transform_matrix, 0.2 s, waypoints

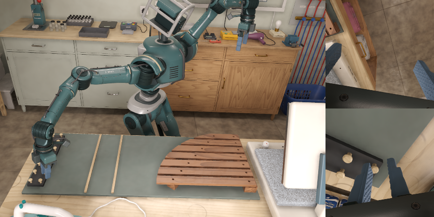R -65 -794 75, -4 -12 -99, 95 -32 0, 24. L 414 117 451, 1 0 -100, 0 100 0, 110. Base. Camera 708 -1306 952, -38 75 -55, 87 48 5
right matrix: 0.315 0.948 -0.039 -0.065 0.941 -0.317 -0.117 -0.794 -0.124 0.000 -0.992 0.075; gripper: 0.024
left matrix: -1.000 0.000 0.006 0.414 0.000 1.000 -0.001 0.117 -0.006 -0.001 -1.000 0.451; gripper: 0.110
base: 0.000 0.000 0.000

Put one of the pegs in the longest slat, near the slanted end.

right matrix: 0.381 0.923 -0.052 -0.082 0.915 -0.384 -0.123 -0.807 -0.133 -0.001 -0.991 0.067
left matrix: -1.000 0.000 0.005 0.414 0.000 1.000 0.000 0.117 -0.005 0.000 -1.000 0.451
